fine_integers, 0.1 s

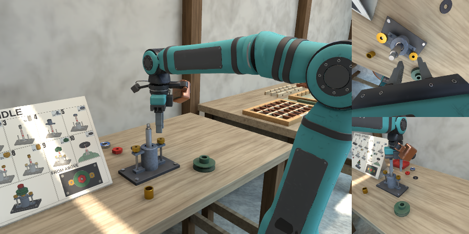R 483 75 153, -1 1 -100, 80 -60 -1, 37. Base. Camera -325 541 489, 80 -52 -31, -55 -84 0
48299,7494,15302,-27998,-14069,70,3703,0,0,0

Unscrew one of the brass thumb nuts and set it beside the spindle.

48899,6869,11517,-28065,-14137,50,3703,-4,8,-1
